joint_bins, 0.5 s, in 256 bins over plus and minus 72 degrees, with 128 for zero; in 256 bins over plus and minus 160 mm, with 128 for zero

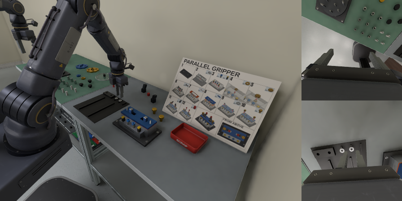R joints -4 34 -11 100 -19 46 32, 477 -252 55, 0 0 -100, -41 -91 -1, 24. L joints -1 12 -3 94 -20 74 3, 434 297 230, 0 0 -100, 0 -100 0, 110. Torso joints 528. Base. Camera -172 -666 494, 80 28 -53, 35 -94 4

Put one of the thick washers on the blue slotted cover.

129 132 128 128 128 124 128 55 128 128 128 128 128 128 128 255 128 128 128 128
